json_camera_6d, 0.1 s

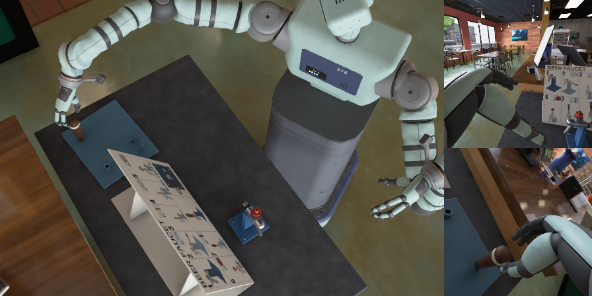R -442 -92 1593, -2 46 89, -53 75 -40, 40, tips 12 13 105, 20 66 105, 5 66 105. L 373 114 1289, -78 18 60, 34 -68 65, 81, tips 13 10 103, 18 -89 104, 3 -89 105. Base. Camera 1522, 2 -46 -89
{"right": {"position": [-0.442, -0.092, 1.593], "rotation": [0.849, 0.475, -0.232, -0.528, 0.748, -0.401], "gripper": 0.040, "thumb": [0.012, 0.013, 0.105], "index": [0.020, 0.066, 0.105], "middle": [0.005, 0.066, 0.105]}, "left": {"position": [0.373, 0.114, 1.289], "rotation": [-0.522, -0.714, -0.468, 0.340, -0.677, 0.653], "gripper": 0.081, "thumb": [0.013, 0.010, 0.103], "index": [0.018, -0.089, 0.104], "middle": [0.003, -0.089, 0.105]}, "base": [0.000, 0.000, 0.000]}

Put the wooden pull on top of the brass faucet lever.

{"right": {"position": [-0.443, -0.084, 1.603], "rotation": [0.854, 0.469, -0.226, -0.521, 0.757, -0.395], "gripper": 0.040, "thumb": [0.012, 0.013, 0.105], "index": [0.020, 0.066, 0.105], "middle": [0.005, 0.065, 0.105]}, "left": {"position": [0.372, 0.114, 1.289], "rotation": [-0.521, -0.713, -0.468, 0.340, -0.677, 0.653], "gripper": 0.081, "thumb": [0.013, 0.010, 0.103], "index": [0.018, -0.089, 0.104], "middle": [0.003, -0.089, 0.105]}, "base": [0.000, 0.000, 0.000]}
